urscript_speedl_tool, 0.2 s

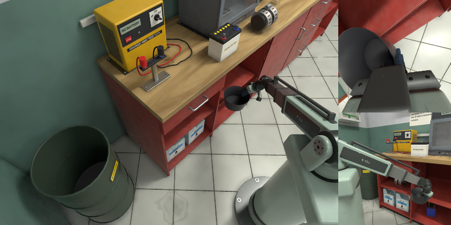R 472 1193 1025, -35 88 32, 91 23 35, 9. Camera 1682, -5 80 59, 100 6 0

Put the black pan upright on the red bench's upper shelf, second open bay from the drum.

speedl(in_tool([0.209, 0.045, 0.119, -0.18, 0.09, 0.38]), a=5)
rq_move(255)
